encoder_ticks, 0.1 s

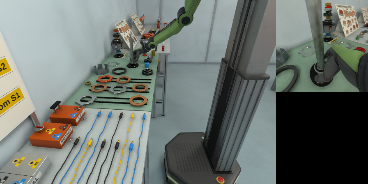R joints 7 25 44 -7 85, 495 -452 844, 53 25 -81, 42 -91 -1, 41, tips 15 8 124, 15 86 126, 6 44 74, -10 40 66. Torso joints 932. Base. Camera 392 818 1303, 5 -86 -51, -100 -3 -4
2130,2336,2544,1964,3011,41,15,8,124,15,86,126,6,44,74,-10,40,66,932,0,0,2048

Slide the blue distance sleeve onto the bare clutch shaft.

2104,2345,2593,1939,3026,41,15,8,124,15,85,126,6,44,74,-10,40,66,932,0,0,2048
